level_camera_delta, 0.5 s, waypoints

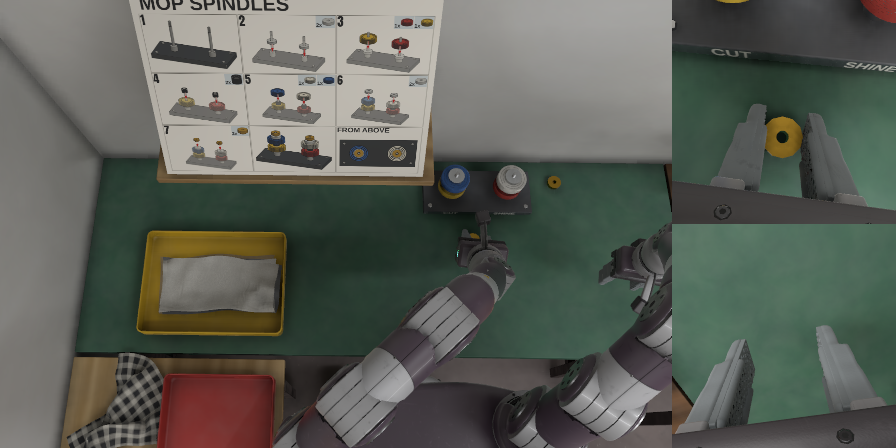R 544 1156 281, 0 100 -1, -98 0 19, 49. L 292 1260 399, 6 80 60, 99 1 -11, 29. Base. Camera 1287, 0 95 32, 100 1 0

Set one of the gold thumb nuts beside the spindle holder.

R500500500 L499502500500500500490 B500500500
